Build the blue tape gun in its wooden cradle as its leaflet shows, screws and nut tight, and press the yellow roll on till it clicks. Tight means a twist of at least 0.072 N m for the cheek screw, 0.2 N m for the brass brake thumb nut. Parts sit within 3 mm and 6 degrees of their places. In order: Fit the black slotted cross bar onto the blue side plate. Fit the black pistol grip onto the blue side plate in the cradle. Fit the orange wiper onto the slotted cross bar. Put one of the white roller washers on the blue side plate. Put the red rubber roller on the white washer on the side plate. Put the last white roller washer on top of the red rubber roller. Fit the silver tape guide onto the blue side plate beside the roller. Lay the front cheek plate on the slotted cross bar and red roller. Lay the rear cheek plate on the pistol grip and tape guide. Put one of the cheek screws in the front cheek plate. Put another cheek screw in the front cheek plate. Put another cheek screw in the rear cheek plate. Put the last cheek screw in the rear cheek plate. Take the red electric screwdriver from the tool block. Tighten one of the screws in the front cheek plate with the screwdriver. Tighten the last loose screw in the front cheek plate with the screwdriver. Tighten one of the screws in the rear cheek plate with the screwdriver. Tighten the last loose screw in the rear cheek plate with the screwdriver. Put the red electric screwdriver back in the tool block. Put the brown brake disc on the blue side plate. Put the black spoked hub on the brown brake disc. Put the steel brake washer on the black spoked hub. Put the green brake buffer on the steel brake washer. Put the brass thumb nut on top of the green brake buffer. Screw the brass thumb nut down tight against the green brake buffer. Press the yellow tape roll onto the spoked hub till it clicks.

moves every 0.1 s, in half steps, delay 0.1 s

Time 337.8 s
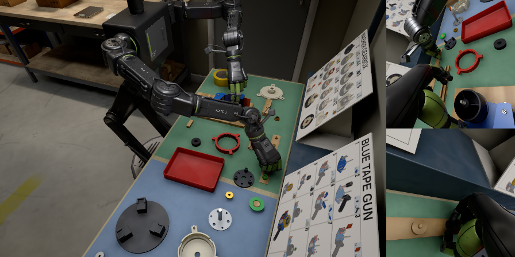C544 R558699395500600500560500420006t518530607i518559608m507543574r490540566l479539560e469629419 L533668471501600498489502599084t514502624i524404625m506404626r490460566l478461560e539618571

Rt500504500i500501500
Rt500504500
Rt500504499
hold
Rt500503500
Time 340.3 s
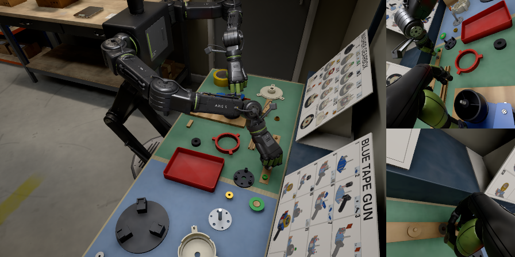C544 R558692396500600500560500420000t518542606i519553608m507543571r490540563l479539557e468625418 L533668471501600498489502599084t514502624i524404625m506404626r490460566l478461560e539618571

Rt500502499i500498499
Rt500496501i500503500m499500500l501500500
Rt499486501i498513500m499500502r500500502l500500502
Rt499480501i498519499m500500505r500499503
Rt499483501i498516500m500499503r500500502l500500502
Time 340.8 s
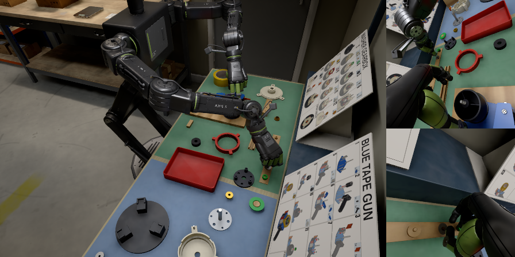C544 R558692395500600500560500420005t517534607i518562608m506543571r490540563l479540557e468625418 L533668471501600498489502599084t514502624i524404625m506404626r490460566l478461560e539618571

Rt500489501m500500502r500500502l500500502
Rt500496499m500500501
Ri500501500r500500502
Rl501499501
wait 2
R497516503
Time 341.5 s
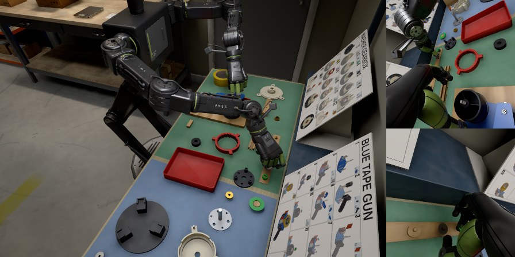C544 R558692396500600500560500420024t516520606i516574608m506543574r490540566l479539560e468625418 L533668471501600498489502599084t514502624i524404625m506404626r490460566l478461560e539618571

R497534503
R497538503
R499526501
R499514501
hold
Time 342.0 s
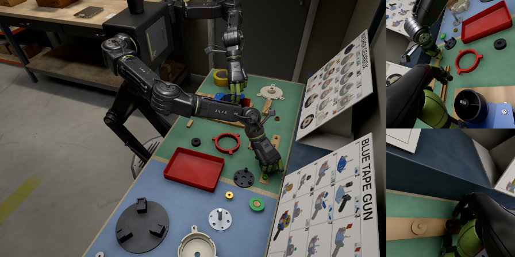C544 R558700395500600500560500420024t516520606i516574608m506543574r490540566l479539560e469630419 L533669471501600498489502599084t514502624i524404625m506404626r490460566l478461560e539618571

hold
Rt500504500i500495500
hold
Rt501505500i501495500
Ri501495500
Ri501495500
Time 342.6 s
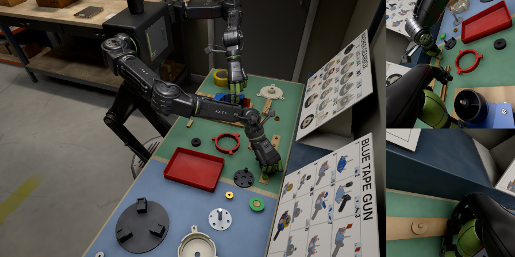C544 R558700395500600500560500420017t517524607i517569608m506543574r490540566l479539560e469630419 L533668471501600498489502599084t514502624i524404625m506404626r490460566l478461560e539618571

Rt500502500i500495500
Rt500502500i500495500
Rt500503500i500499500
Rt500504500
Rt500504500
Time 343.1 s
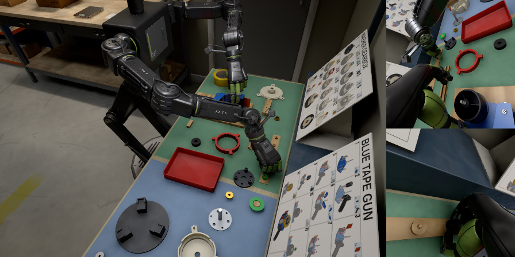C544 R558700395500600500560500420011t517528607i518564608m506543574r490540566l479539560e469630419 L533669471501600498489502599084t514502624i524404625m506404626r490460566l478461560e539618571

Rt500504500
Rt500503500
Rt500500499i500497499r500501499l500500499
Rt501501498i501495498m500500497r500500497l500500497
R498496504
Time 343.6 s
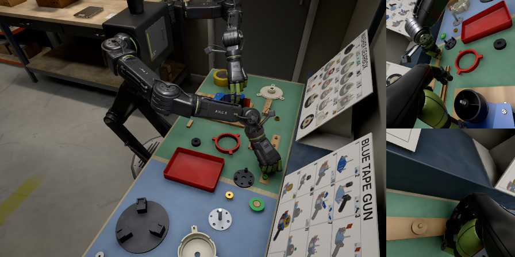C544 R558700395500600500560500420008t517531607i517564608m506543574r490540566l479539560e469630419 L533668471501600498489502599084t514502624i524404625m506404626r490460566l478461560e539618571

R498486504t501503499m500500497r500500497l501500497
R498474504t500503499m500500497r500500497
R498462504i501495498m500500497r500500497l500500498
R498458504m500500497r500500497l500500498
R497472503
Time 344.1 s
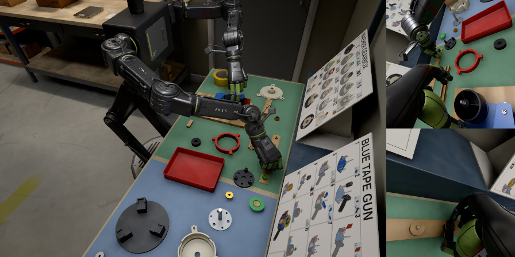C544 R558696395500600500560500420008t518531606i518563608m506543569r491540561l479539555e468628418 L533669471501600498489502599084t514502624i524404625m506404626r490460566l478461560e539618571

Rm500500497r500501498l500501498
R499496501
hold
R500492503m500501499r499501499l500501499 L501498504500502500500
R498474504 L521492508494510500500
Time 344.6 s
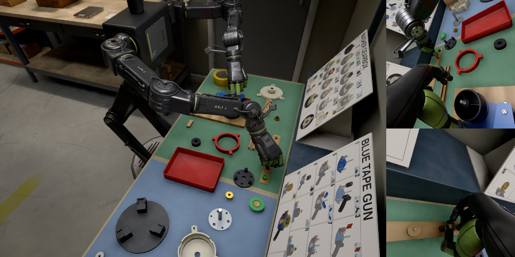C544 R558693395500600500560500420008t518531606i518563608m506543565r491541559l479540553e467626418 L533669471501600499489502599084t514502624i524404625m506404626r490460566l478461560e539618571

R497450505 L543486512490522501500
R495428512500496500500e491464490 L567480518487532501500
R491420526500490500500e484452485 L584478522484540500500
R480434553500486500500e478464482 L589476522483542502500
R473456581501482501500e477474483 L588476521483542502500
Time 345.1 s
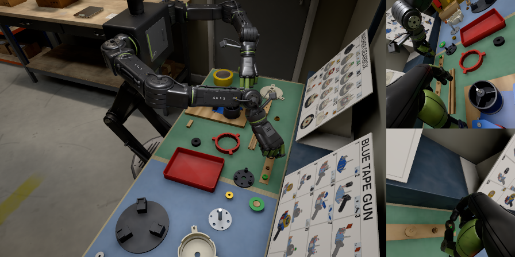C544 R557679398500600500563499422008t518531606i518563608m506544564r490541558l478541552e464619415 L547665474499599490511510599084t514502624i524404625m506404626r490460566l478461560e539623576

R468482593501480501500 L577484517484538503500
R466494597500482500500 L566482514487534503500
R466500600500482500500 L552486513491526502500
R466498603501480501500 L539488511493520501500
R464498601501482501500e501492501 L521492508496512501500
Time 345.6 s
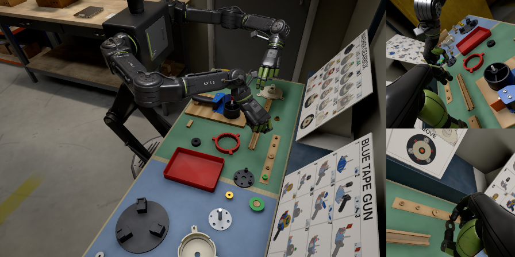C544 R549674422501600499575499434008t518531606i518563608m506544564r490541558l478541552e458615411 L566661477489597478542524588084t514502624i524404625m506404626r490460566l478461560e537626565

R466498600501482501500
R467500601501480501500
R467498601501480501500
R469498595501482501500 L500498503
R472498586500484500500e527498519
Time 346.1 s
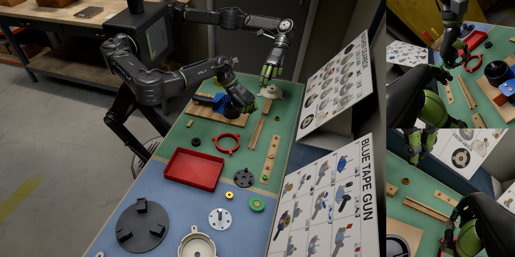C544 R539674451500600500587500450008t518531606i518563608m506544564r490541558l478541552e461614412 L569660478487597477546526585084t514502624i524404625m506404626r490460566l478461560e536625560

R474500574500486500500e523494517
R476502564500488500500
R482510548501492501500
R490506533500494500500
R492508518
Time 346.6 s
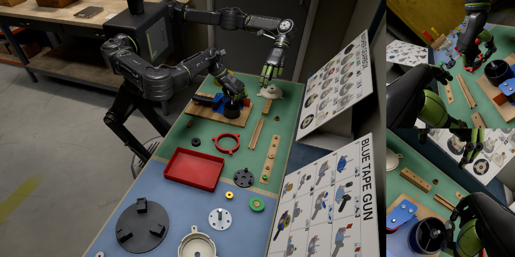C544 R533674467500600500591500459008t518531606i518563608m506544564r490541558l478541552e465613416 L569660478488597477546526585084t514502624i524404625m506404626r490460566l478461560e536625559

hold
R499498501
L496498501
hold
hold
hold
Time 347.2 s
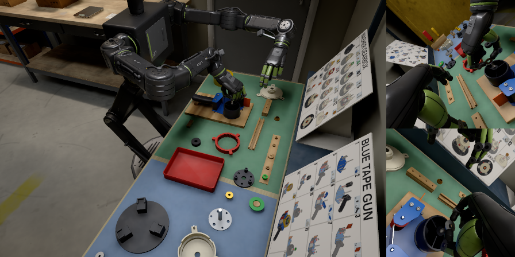C544 R533676470500600499592500460008t518531606i518563608m506544564r490541558l478541552e467614417 L569660478488597477546526585084t514502624i524404625m506404626r490460566l478461560e536625559

R499498499 L494498502
hold
hold
hold
R494502505
R490506509
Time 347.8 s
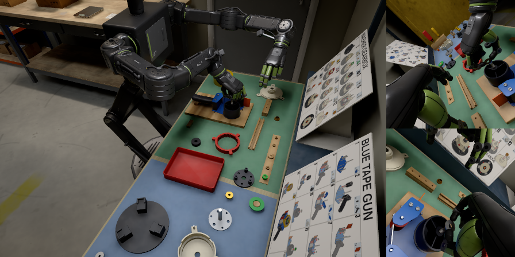C544 R533676469500600499592500460008t518531606i518563608m506544564r490541558l478541552e466614416 L569660478488597477546526585084t514502624i524404625m506404626r490460566l478461560e537626560

R492504509
hold
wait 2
R497500500
R497504500
R496506501
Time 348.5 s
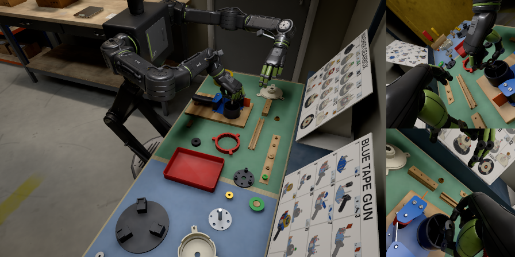C544 R532677470500600499592500460008t518531606i518563608m506544564r490541558l478541552e467615417 L569660478488597477546526585084t514502624i524404625m506404626r490460566l478461560e537626560

R499506501
R499506501
R499506501
hold
hold
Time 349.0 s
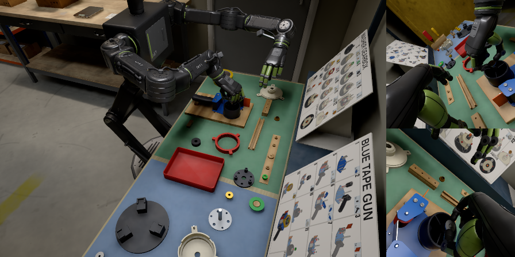C544 R532679470500600499592500460008t518531606i518563608m506544564r490541558l478541552e467616417 L569660478488597477546526585084t514502624i524404625m506404626r490460566l478461560e537626560

hold
R499508501
R499516501
R499518501
R499512501i500497499r500501499
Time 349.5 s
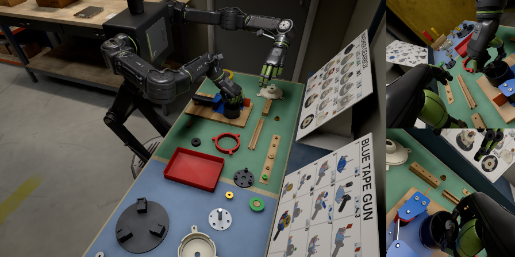C544 R532682470500600500592500460008t518531606i518563608m506544564r490541558l478541552e467618417 L569660478488597477546526585084t514502624i524404625m506404626r490460566l478461560e537626560

R497506503t500501500i500499500r500501500
R496502501t500499500i500501500r500499500
Rt500496500i500503500r500499500
R499498501t500494501i500505499
Rt499493500i499507500m500499504r500500502l500499503
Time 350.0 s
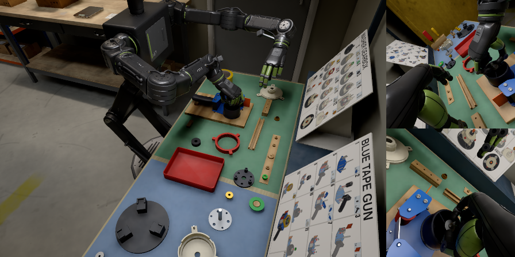C544 R531683470500600500592500460012t518528606i518565608m506544564r490541558l478541552e467619417 L569660478488597477546526585084t514502624i524404625m506404626r490460566l478461560e537626560

Rt499496500i499505500m500500506r500501504
Rm500500506r500499505
Rm500500505r500499504l500500502
Rm500500504r500499503
Rr500500502l500500502
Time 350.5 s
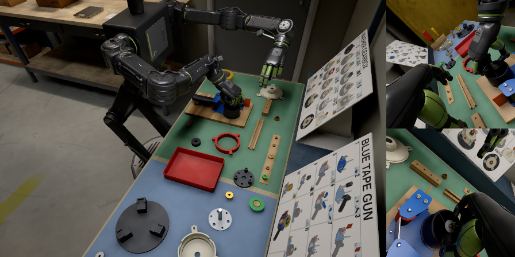C544 R532683470500600500592500460019t517523606i517571608m506543572r490540563l478540556e467619417 L569660478488597477546526585084t514502624i524404625m506404626r490460566l478461560e537626560

Rr500500502
Rl500500502
R499494501r500500501
R499480501l501500501
R499462501e497474497
R497450500e497466500
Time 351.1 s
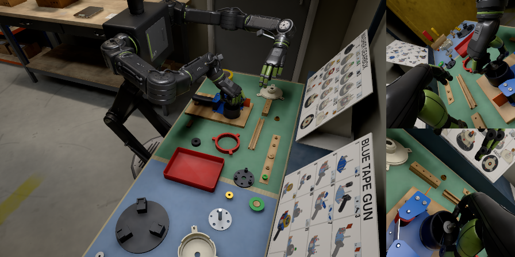C544 R532681470500600500592500460020t517523606i517571608m506544574r490540566l478540559e467618417 L569660478488597477546526585084t514502624i524404625m506404626r490460566l478461560e537626560

R499448501l500499501
R496470501
hold
hold
hold
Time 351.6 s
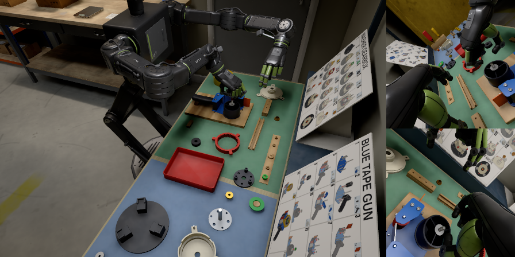C544 R531673470500600499592500460020t517523606i517571608m506544574r490540566l478539560e466612417 L569660478488597477546526585084t514502624i524404625m506404626r490460566l478461560e537626560

R499498501
hold
Rt501498504i500504506m500500505
Rt501489513i500514514m499504522
Rt500476517i503526516m498527543
Rt499470511i505526509m499552543
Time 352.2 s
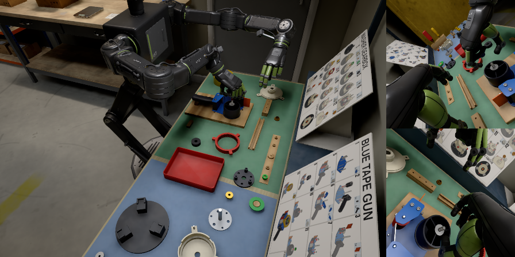C544 R531673470500600499592500460043t518511620i517588623m505550601r490540566l478539560e466612417 L569660478488597477546526585084t514502624i524404625m506404626r490460566l478461560e537626560

Rt500478503i505514502m501554525
Rt498490499i504507498m502533505
Rt498496499i503504499m501515499
Rm501506500
hold
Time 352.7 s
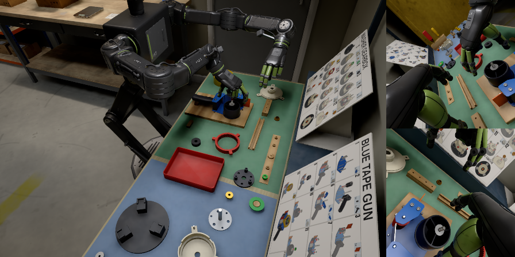C544 R531673470500600499592500460096t515489623i524607624m506605625r490540566l478539560e466612417 L569660478488597477546526585084t514502624i524404625m506404626r490460566l478461560e537626560

Rt500499500
R500492494t500515501i500489501m500488500
R504484478500504500500t500517502i500488502
R510480454501508499500i500487500m500489499
R515486430500512500500t500510500i500489500m500488500
R521492412500514500500t500511499i500490499m500488500
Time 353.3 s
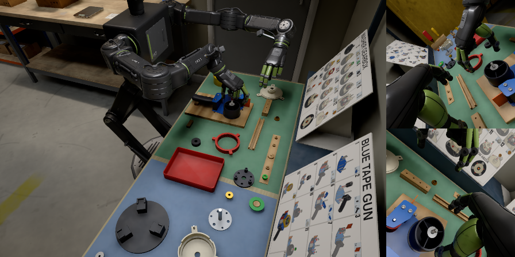C544 R533670463500600500590500457073t515504625i524591626m506593625r490540566l478539560e462612413 L569660478488597477546526585084t514502624i524404625m506404626r490460566l478461560e537626560

R521496404500516500500t500511499i500488500m500488500e469502480
R521498401500518500500t500511500i500488500m500488500e470500481
R523498399500518500500t501500500i500499500m500499500e478500487
R523498399500516500500t500505500i499498500m500498500r500500499l501500499
R521498401499516499500t500503500i500495500m500495500r500500501l501500500
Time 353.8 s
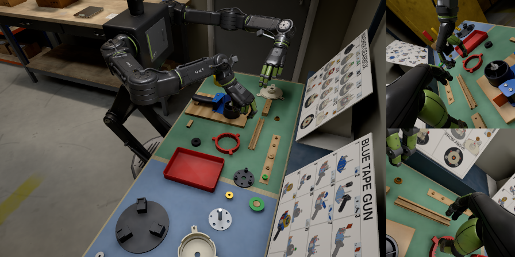C544 R540670439499600500583501445045t515518624i524577625m506577625r490540566l478539560e455612409 L569660478488597477546526585084t514502624i524404625m506404626r490460566l478461560e537626560

R521498401499516499500i500495500m500495500r500500501
R521498401499516499500t500499500i500499500m500499500
R523496402499518499500t500505500i500498500m500499500r500500499l500500499
R523496402499518499500t500502500m500498500l499500500e518502508
R523500402499516499500t500503500l500501500
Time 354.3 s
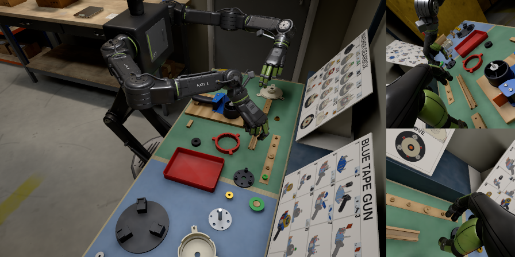C544 R546670411500600500573500432039t515520624i524574625m506574625r490540566l479539559e453614408 L569660478488597477546526585084t514502624i524404625m506404626r490460566l478461560e537626560

R523504402499516499500t500499500l500500501
R519522416499516501500r500500501
R515544439497516500500
R508562464499512499500
R504564486499506499500
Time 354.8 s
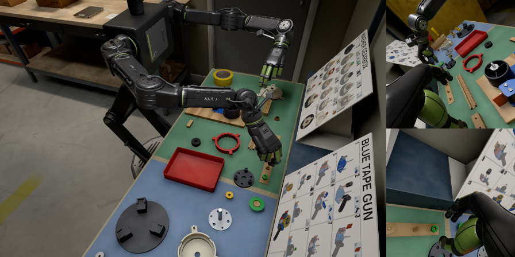C544 R552675387499600501562501422035t515522624i524572625m506572625r490540566l478539560e460618412 L569660478488597477546526585084t514502624i524404625m506404626r490460566l478461560e537626560

R499558499
R498548504e512518511
R498532504e514514509
hold
hold
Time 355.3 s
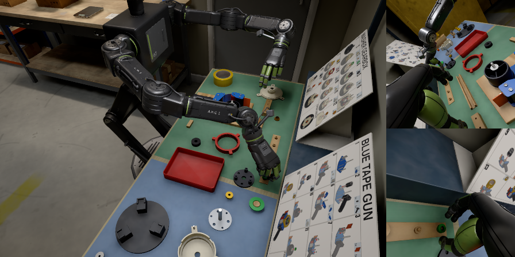C544 R553690384500600500560500420036t515522624i524572625m506572625r490540566l478539560e463625414 L569660478488597477546526585084t514502624i524404625m506404626r490460566l478461560e537626560

R497496503
hold
R499502501
R500514500
R500522503
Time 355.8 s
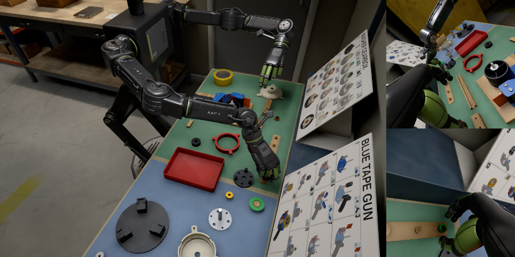C544 R553691384500600500560500420036t515522624i524572625m506572625r490540566l478539560e463626414 L569660478488597477546526585084t514502624i524404625m506404626r490460566l478461560e537626560

R500522503
R500514503
R497504503
hold
hold
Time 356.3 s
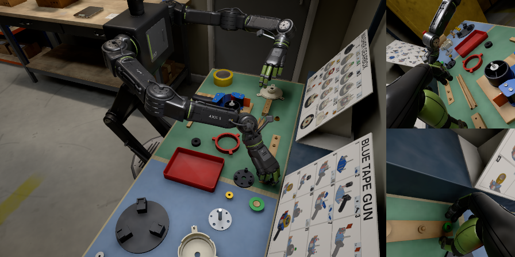C544 R554696384500600500560500420036t515522624i524572625m506572625r490540566l478539560e464628415 L569660478488597477546526585084t514502624i524404625m506404626r490460566l478461560e537626560

Rt500505500i500495500m500495500
hold
Rt500505500i500495500m500495500
Rt500504500i500495500m500495500
Rt500504500i500495500m500495500
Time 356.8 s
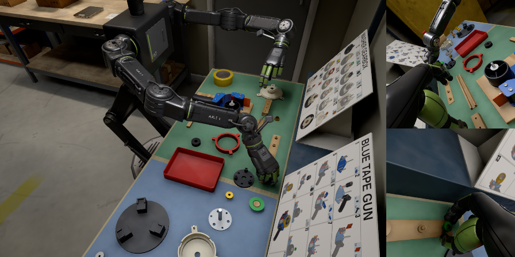C544 R553696384500600500560500420025t515527624i524566625m506566625r490540566l478539560e464628415 L569660478488597477546526585084t514502624i524404625m506404626r490460566l478461560e537626560

Rt500504500i500495500m500495500
Rt500504500i500495500m500495500
Rt500504500i500495500m500495500
Rt500505500i500498500m500495500
Rt500503499i499498499m500499499r500500499
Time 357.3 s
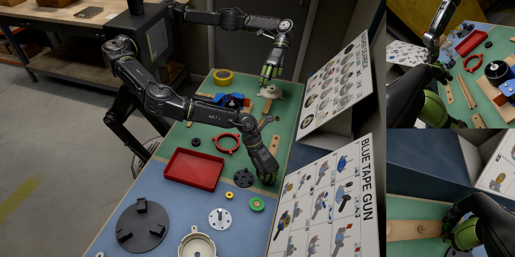C544 R553696384500600500560500420013t515532625i524560626m506559626r490540566l478539560e464628415 L569660478488597477546526585084t514502624i524404625m506404626r490460566l478461560e537626560

Rt500507498i499496498m500497498r500501498l501500498
Rt501510496i499494498m500496497r500500497l501500497
R498492504r500500497
R498482504t500510497i499494498m499495498r500500497l501500497
R497470503r500500497
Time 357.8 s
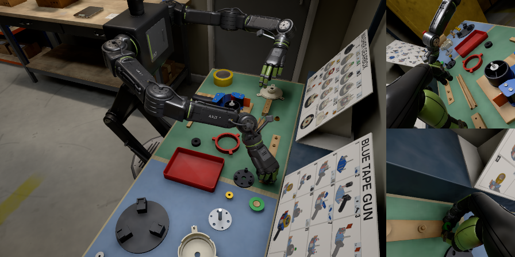C544 R553695384500600500560500420011t516533624i524559625m507559625r490540563l479539557e464628415 L569660478488597477546526585084t514502624i524404625m506404626r490460566l478461560e537626560

R497460503i499493498r500500497l501500498
R500462503r500500497l500500498
R498478504t501511497l500500498
Ri498495499m500495498r500501497l500500498
Rl500501498
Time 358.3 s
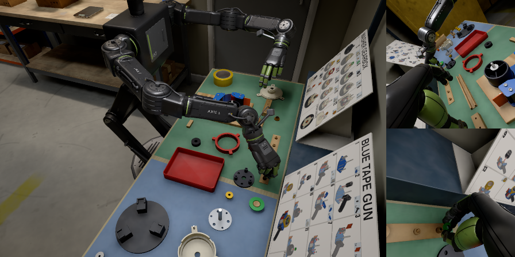C544 R553688384500600500560500420010t515534624i524558625m506559625r491540559l479539553e463625414 L569660478488597477546526585084t514502624i524404625m506404626r490460566l478461560e537626560

hold
R499486501
R499464501i499494497r499501499l500501499
R497440508e500472497
R495424518e495462494
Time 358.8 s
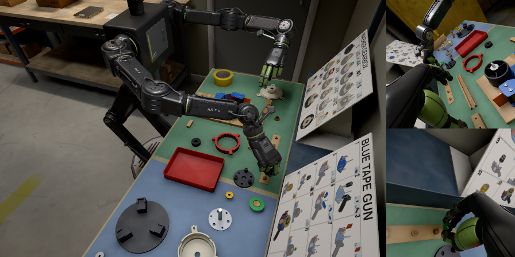C544 R553684384500600500560500420010t516534624i524558625m506559625r490541557l479541551e462623413 L569660478488597477546526585084t514502624i524404625m506404626r490460566l478461560e537626560

R489424539t500510497i499494498r500502499l500501500e489458494
R482444567
R475470589
R476482599
R476496602
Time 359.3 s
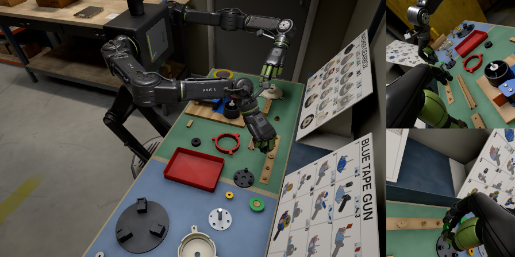C544 R549670399500600500560500420010t515534624i524558625m506559625r490543556l478542551e457614410 L569660478488597477546526585084t514502624i524404625m506404626r490460566l478461560e537626560

R477498603
R475498605
R474498603e518492511
R474500603e525490516
R474498603e533494522
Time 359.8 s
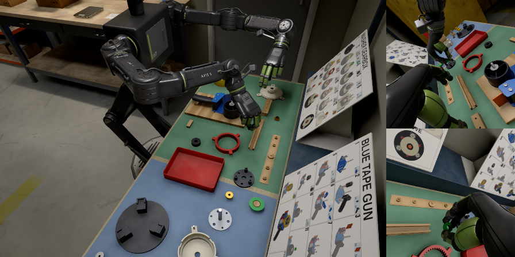C544 R542669427500600500560500420010t515534624i524558625m506559625r490543556l478542551e458612411 L569660478488597477546526585084t514502624i524404625m506404626r490460566l478461560e537626560

R474500603e535498525
R476498602500500500500e538498528
R476498599e542500532
R476498594e542498535
R478500581
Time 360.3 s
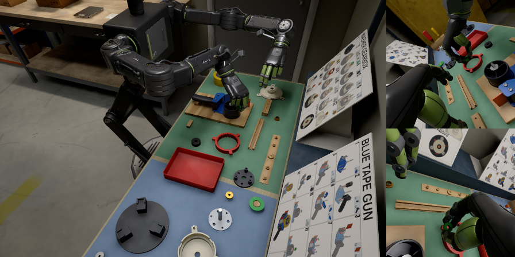C544 R535670454500600499560499420010t515534624i524558625m506559625r490543556l478542551e467611417 L569660478488597477546526585084t514502624i524404625m506404626r490460566l478461560e537626560

R482502570
R484506557
R489514539
R493516522
hold
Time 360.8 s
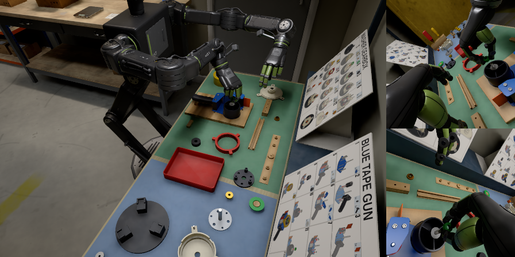C544 R532672469500600499560500420010t515534624i524558625m506559625r490543556l478542551e475612425 L569660478488597477546526585084t514502624i524404625m506404626r490460566l478461560e537626560

hold
hold
R498500504
R500500508
R500502508
R501502507
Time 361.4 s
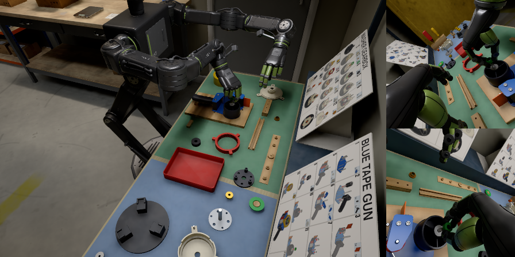C544 R531673470500600500560500420010t515534624i524558625m506559625r490543556l478542551e476613426 L569660478488597477546526585084t514502624i524404625m506404626r490460566l478461560e537626560

hold
R499500501
hold
hold
hold
